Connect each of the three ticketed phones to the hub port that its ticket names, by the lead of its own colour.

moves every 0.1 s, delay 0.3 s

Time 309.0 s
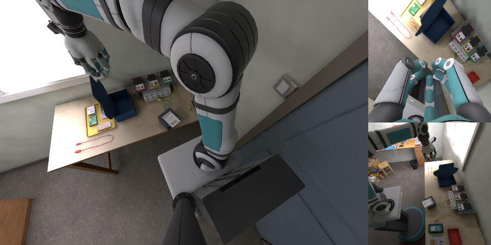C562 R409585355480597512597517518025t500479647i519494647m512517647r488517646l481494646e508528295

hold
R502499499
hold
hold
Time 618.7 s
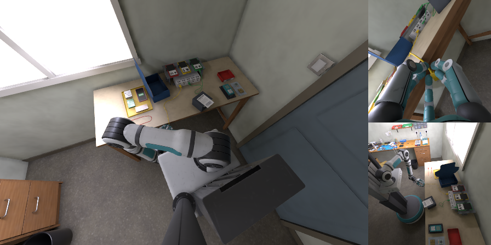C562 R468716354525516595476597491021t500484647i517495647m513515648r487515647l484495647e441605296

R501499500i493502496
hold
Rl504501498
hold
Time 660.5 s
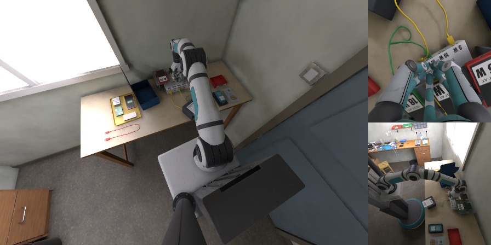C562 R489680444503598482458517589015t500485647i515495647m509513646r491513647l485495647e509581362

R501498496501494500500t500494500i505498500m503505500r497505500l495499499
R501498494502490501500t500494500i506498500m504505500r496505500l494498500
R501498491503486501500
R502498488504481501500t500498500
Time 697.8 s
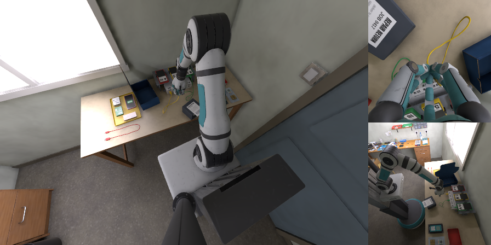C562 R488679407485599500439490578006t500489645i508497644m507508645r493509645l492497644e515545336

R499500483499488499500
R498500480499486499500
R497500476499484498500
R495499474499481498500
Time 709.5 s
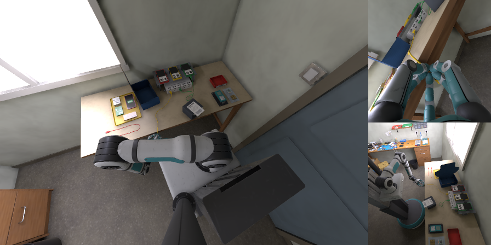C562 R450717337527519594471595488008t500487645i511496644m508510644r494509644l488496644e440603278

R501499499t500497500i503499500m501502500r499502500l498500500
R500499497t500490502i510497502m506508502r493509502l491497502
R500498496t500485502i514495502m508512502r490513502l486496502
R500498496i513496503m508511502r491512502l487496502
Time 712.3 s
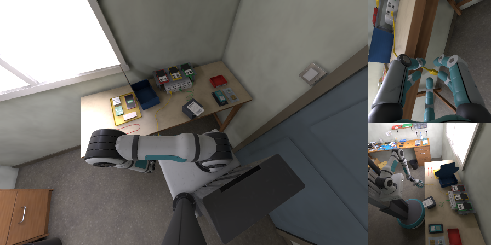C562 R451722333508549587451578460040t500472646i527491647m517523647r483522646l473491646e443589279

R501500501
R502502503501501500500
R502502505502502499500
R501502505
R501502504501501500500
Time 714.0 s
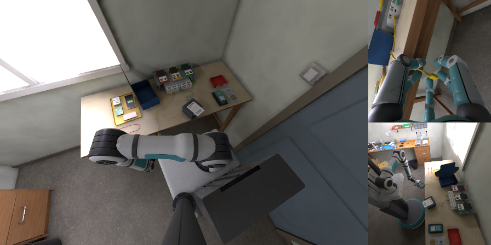C562 R451724336516542589459585467032t500476646i522493645m514519645r486519645l478493645e441595280

R500499500501500497500t500490505m504511506r497509505
Rt500489505m504513506r496511505l489496506
R501499500500500500500t500497501m502507502r498505502l495498502
Rt500501500m500500499r500501500
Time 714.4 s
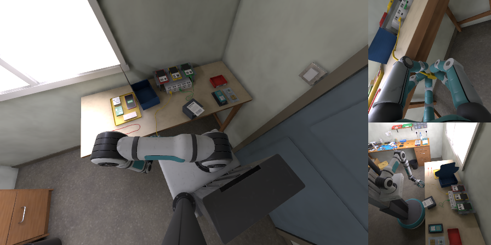C562 R451723336521537590467590471031t500476646i519493645m514518646r486519646l480493645e441598280

Rt500502499i501500500m499497499r501498499
Rm499497499l501500500
hold
hold
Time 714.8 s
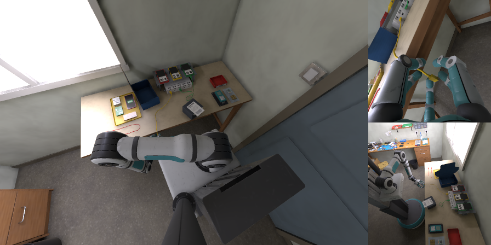C562 R450723336521537590467590471039t500473647i524492647m516523647r484523647l475492647e441598280

Rr500499500
R500499500497501500500
R499498500493502500500
R499497500491503499500
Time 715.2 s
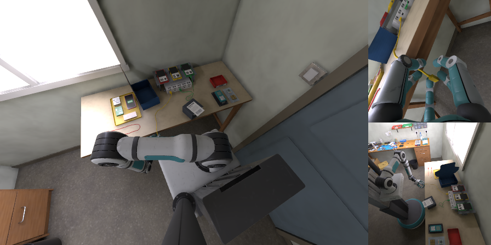C562 R450723336521537590467590471036t500474646i524492646m515521647r485522647l476492647e441598280

R499497500492503499500l499500500
R499498500495502500500
hold
Rl496499501
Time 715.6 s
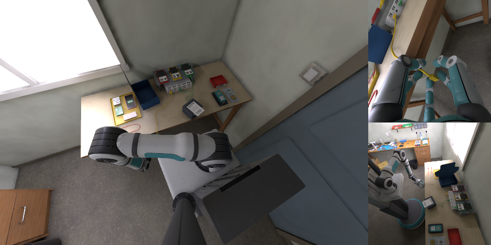C562 R450723335525547585467587462036t500474646i524492646m515521647r485521647l478493646e442592282

hold
Rl495498501
R500499500l494498502
hold
R499499500l494498502
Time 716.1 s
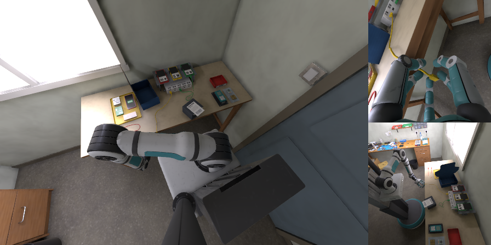C562 R450723335525548584467586461036t500474646i524492646m515521647r485521647l477493646e442591283

Rl494498502
hold
Rl493497502
hold
Rl493497502
Rt500502500i499501500m499498500r501499500l498499501
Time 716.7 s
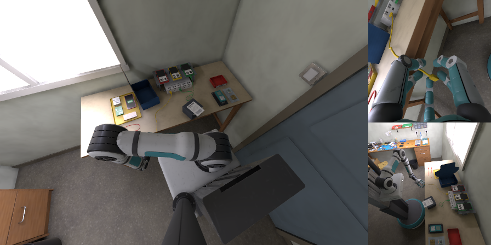C562 R449723335526548584466586461036t500474646i524492646m515521647r485521647l477493646e442591283

R500499501t500505500i495502500m497495500r503496500l503501501
Rt500508500i492503500m495493500r505493500l507502500
Rt500510500i490503500m495493500r506491500l509503500
Rt500505500i495502500r500500499l506502500
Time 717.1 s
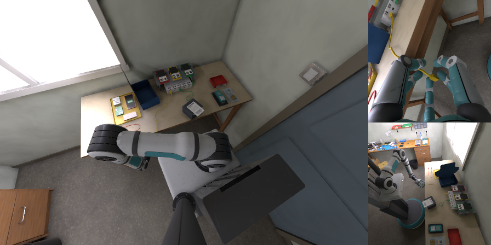C562 R449723335525548584467586461035t500475647i524492647m515521647r485521647l477493646e442591283

Rt500505500i495501500m495495499r500502499l505501500
Rt500504498i495502497m494494496r507494496l505501497
Rt500507496i490503494m491491493r511488494l509503494
Rt500509494i486504491m489487490r514484491l513504491
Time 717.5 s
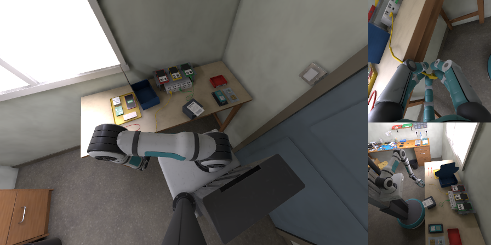C562 R449723335526548584466586461022t500484647i515495647m512514648r486517647l485495647e442591283

Rt500508495i488504493m488489491r513486491l511504493
hold
Rt500506497i491503495
hold
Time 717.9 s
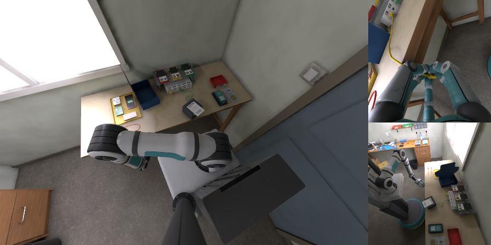C562 R449723335526548584466586461012t500489644i509497643m512508645r488511646l490496643e442591283

Rm489491493l509504495
Rt500501498i497501497m493496495r508494494l504502497
Rt500492501i508498501m499505499r502503498l493498501
Rt500486502i515496503m504511501r497510500l486496503
Rt500487503i515496504m504512502r497511501l485496504
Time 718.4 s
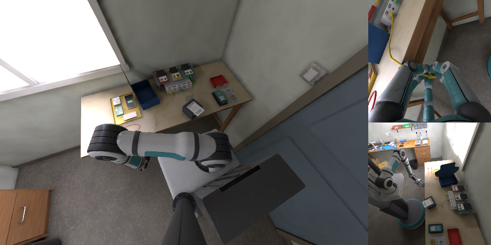C562 R449723335526548584467586461012t500489644i509497643m512508645r488510646l490496643e442591283

Rt500491502m503512502r497510502l489497503
Rt500497501m501506501r498505501l495499501
Rm499502500r499501500
Rr500499500l496499501
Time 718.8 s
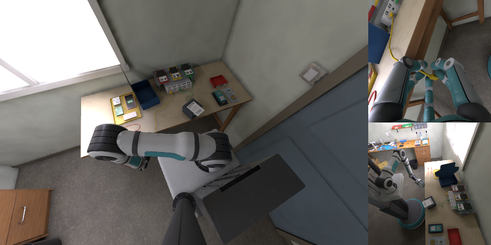C562 R449723335526548584467586461032t500476646i522493646m516518646r486519646l479493646e442591283

Rm499499500l496498501
Rl495498501
hold
hold
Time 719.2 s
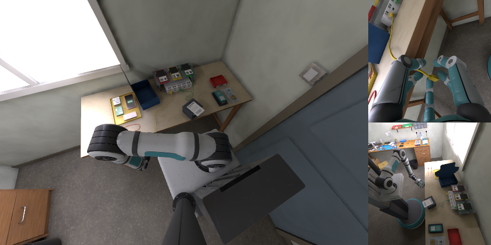C562 R449723335525548584467586461037t500474647i525492647m516522647r484522647l478493646e442591283

R501498500l494497502
R502496501
R502496501
R502496501l494495503
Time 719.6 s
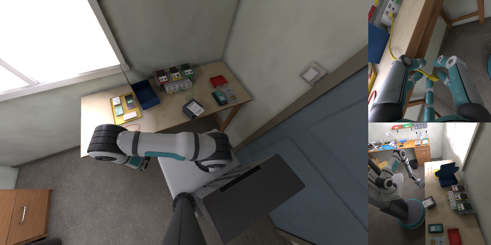C562 R449723335525548584467586461036t500474647i525492647m515521647r485521647l477493646e442591283

hold
Rl494493503
Rl495492502
Rl495491502
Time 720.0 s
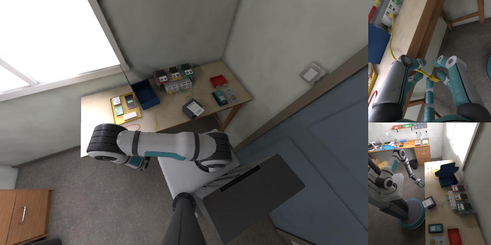C562 R450722335525548584467586461036t500474647i525492647m515521647r485521647l475496647e443590283

R500498501500501500500
R499498501499500498500l495490502
R498497501498499496500l495490501
R498496501498499495500
R497496500498500494500
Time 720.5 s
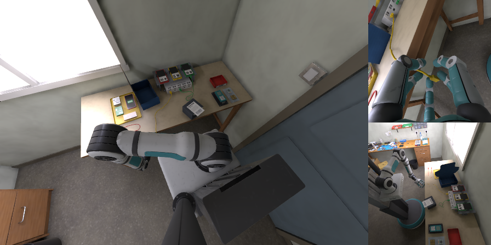C562 R450722335526548584468586461036t500474647i525492647m515521647r485521647l476494647e443590283

R497497500498500495500
Rl490493503
hold
R499498502500500500500l488494504
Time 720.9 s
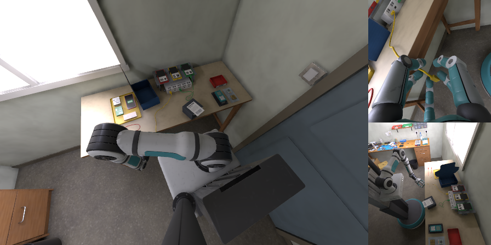C562 R449721335529548583476587457036t500474647i525492647m515521647r485521647l479491645e443590283

Rl487494504
Rl487495504
Rl486495504
R498499501l486495504
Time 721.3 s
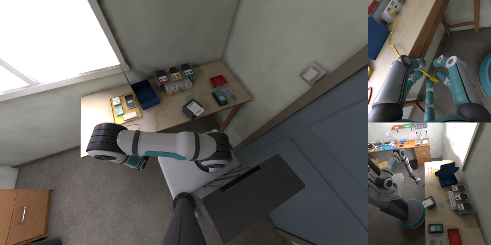C562 R449721335529548583478587457036t500474647i525492647m515521647r485521647l479491645e443590283

R497499500l485495504
R497498499l485495504
R497498499
Rl487495503
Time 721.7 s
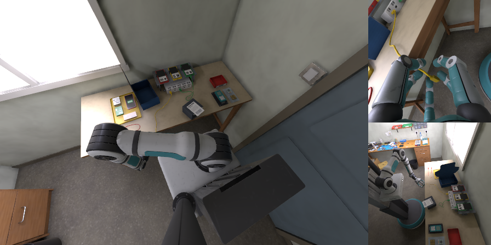C562 R449721334529548583478587457036t500474647i525492647m515521647r485521647l477491646e443590283

hold
hold
hold
hold
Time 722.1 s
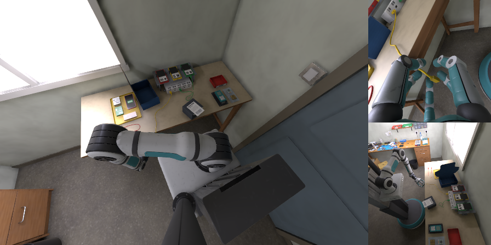C562 R449721334529548583478587457036t500474647i525492647m515521647r485521647l474492647e443590282

R498498500497500502500
R498497500494500503500l489495503
R499497501493500503500l490495502
R500497501493500503500l491495502
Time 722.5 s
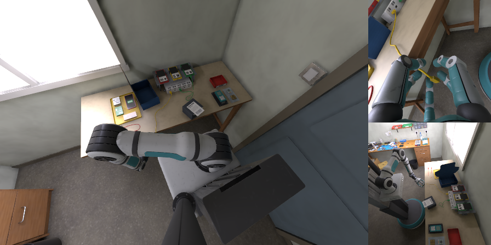C562 R448721333529550582477587455036t500474647i525492647m515521647r485521647l474492647e443589282

R499498501494500502500l492494502
R499498502496500502500
Rl493494502
Rl493494502
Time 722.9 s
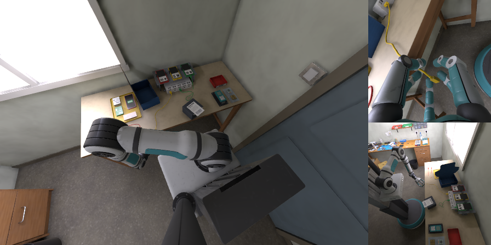C562 R448721333527558577475581447036t500474647i525492647m515521647r485521647l473492647e445583285

Rl493494502
Rl494494502
Rt500499500i501500500m501501500r499501500l493493502
R501499502501500503500t500498500i502499500m502502500r499502500l491493502
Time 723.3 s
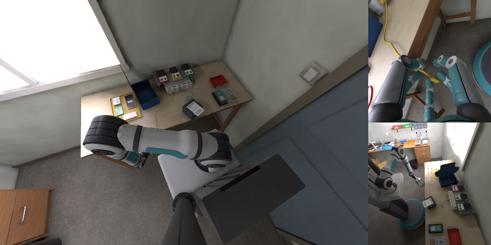C562 R448721333526559576474580446036t500474647i525492647m515521647r485521647l474493647e445582285

R502500503503499505500l491492501
R503500504505499508500m501501500r499501500
R504500505507499511500
R505501505507498513500l492490502
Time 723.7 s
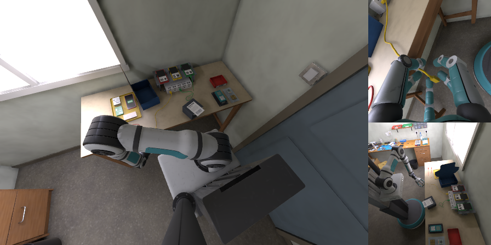C562 R448721333523559578472580447040t500472647i526491647m516523647r484523647l473493647e445583285

R505502506507498513500
R504502506506498511500
R504501505505499508500l493492502
R503501504503500506500
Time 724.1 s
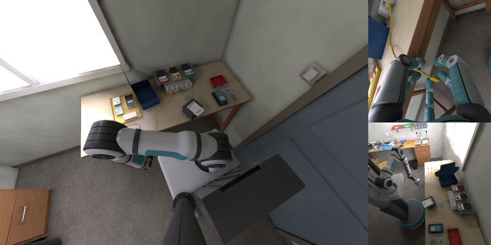C562 R449721335511553584461580454041t500472647i527491647m517523647r483523647l472491646e444586282

R502500503502500504500l494493502
R502500503
Rl495494503
hold
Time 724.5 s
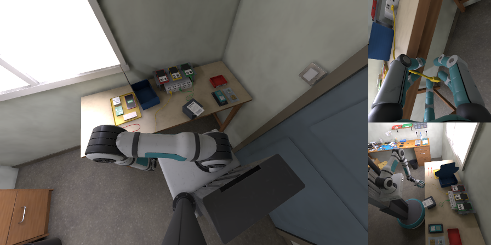C562 R450722335504549587455579458041t500472647i527491647m517523647r483523647l471490646e443590281

Rl496495503
Rl496496502
R500500502
R498500502500501499500l496496501
R496499501500501498500l496497501
R495499500500501497500l496498501
R495499500l495499502
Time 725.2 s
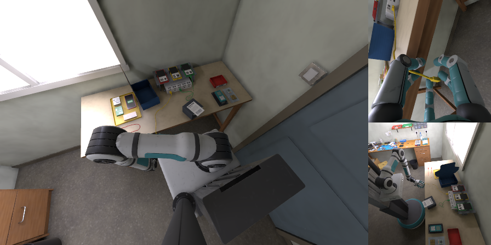C562 R450722335504548588455579459041t500472647i527491647m517523647r483523647l472489647e443590281

R496500500500500498500l494500502
hold
Rl493501502
R499499501
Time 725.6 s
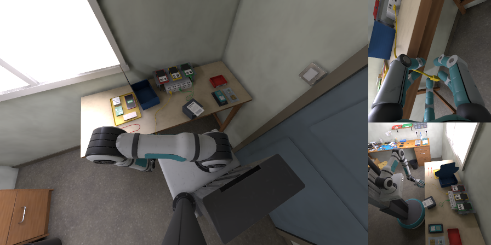C562 R448722335506548588457581459041t500472647i527491647m517523647r483523647l475487647e442590280

Rl492502502
Rl492503502
hold
Rt500503500i497501500m499498500r501498500l498502501
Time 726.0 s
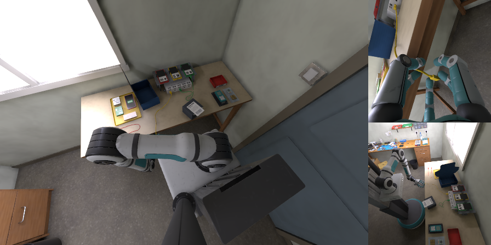C562 R448722335507547588458581459041t500472647i527491647m517523647r483523647l474489647e443590280

R498499501499502498500t500503499i496501499m498497499r502497499l503502499
R497499501499505496500t500506497i491503496m495493496r505493496l509503496
R498499501499507495500t500510496i487505494m491489494r508489494l514505494
R499498501499508495500t500500501i501500501m500500501r500500501l499500501
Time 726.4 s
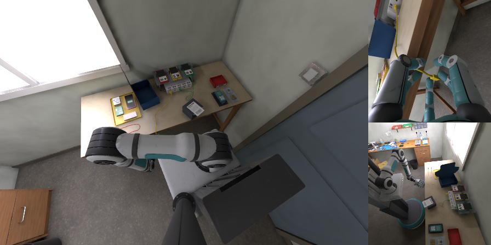C562 R447722335508547588459581460037t500474647i525492647m516522647r484522647l474492647e443590280

R499498500499506496500t500497502m502504503
R499498500499504497500t500494502m502506503r498506503
Rt500497501r499504502l493498503
Rt500499500m500501500r500501500l492498503
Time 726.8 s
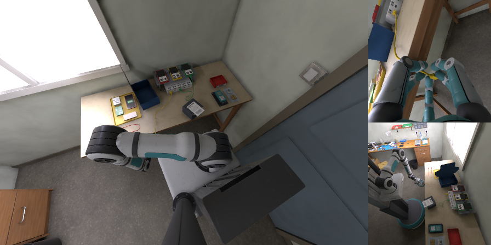C562 R447721335520548586460584462030t500477646i520494646m514518646r486518646l482494644e443590281

Rl491497503
Rl490497503
hold
Rt500501500i498501500m499498500r501499500l495498503
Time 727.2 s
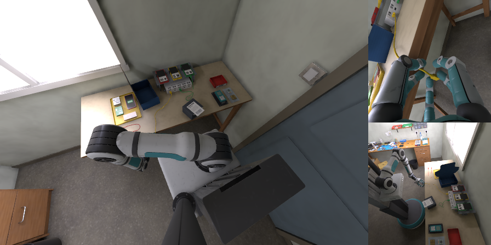C562 R447721335522548585461584463035t500475646i523493647m515521647r485521647l481494645e443590282

Rt500505500i495502500m497496500r503496500l500500502
Rt500508500m495493500r505493500l501500502
Rt500508500i494502500m497496500r503496500l503501501
Rt500505500i494501499m500501499r500501499l504501500
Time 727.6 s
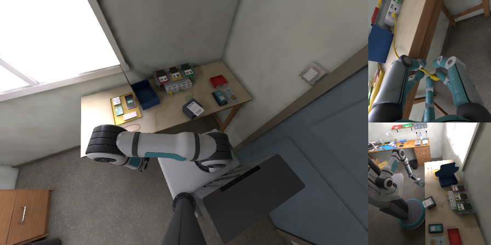C562 R447721335521548585461584463032t500476646i522493647m514519647r486520647l481494646e443590282

Rt500501499i498500499m497498498r503497498l501501499
Rt500504498i494502497m493493496r507492496l505502497
Rt500507496i490503494m490488494r510487494l510503494
Rt500510495i487505492m488486492r512486491l513504493
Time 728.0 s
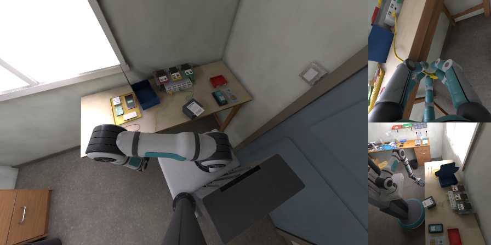C562 R447721335521548585461584463025t500483647i516495646m514517647r486518647l485495646e443590282

Ri490503494
hold
hold
Rr511491493
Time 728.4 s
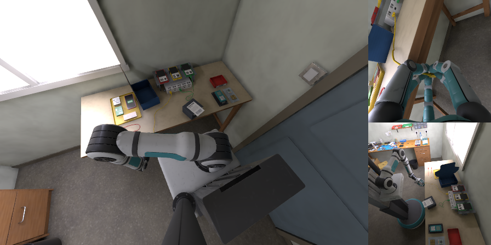C562 R447721335522548585461584463013t500488644i510497643m512509645r488510645l491496643e443590282

hold
R501498500499499500500
R501497499498498500500
R501497499497497501500
R501497499496495501500
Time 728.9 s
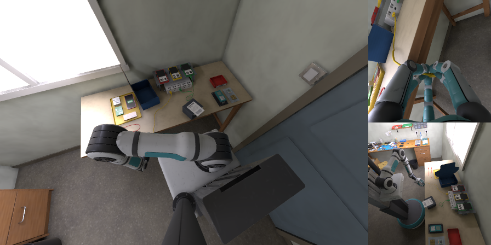C562 R447721335521548585461584462012t500489643i510496643m512509645r488510645l491496643e443589282

R501495499495494501500
R502494499494493501500
R502493499493491501500
R502492499491490501500
